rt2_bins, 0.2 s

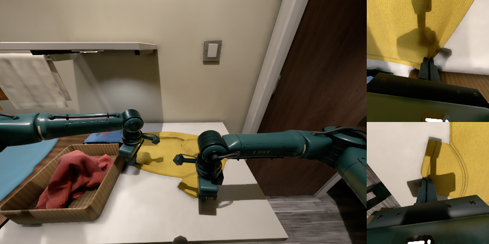R 338 -71 14, 0 1 -100, 100 -10 0, 2. L 474 203 16, 3 21 -98, -99 14 0, 2. Base. Head -1 31. Camera 118 -2 426, 85 -2 -52, -2 -100 0

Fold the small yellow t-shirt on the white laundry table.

0 128 128 128 128 128 128 254 128 128 128 128 128 128 255 128 128 128 128 128
